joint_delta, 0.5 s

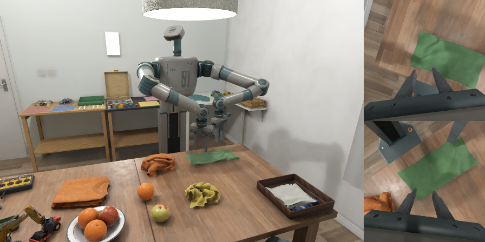R joints 87 10 -117 95 90 -61 -56, 529 23 98, -8 5 -100, 64 77 -2, 53. L joints 73 46 -109 133 53 -80 125, 409 213 90, 9 5 -99, 50 -86 0, 54. Torso joints 785. Base. Camera 1722 -469 712, -91 28 -32, 29 96 0

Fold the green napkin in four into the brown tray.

R475435517406537475240500 L499435478481474501428500 T501 B500500500
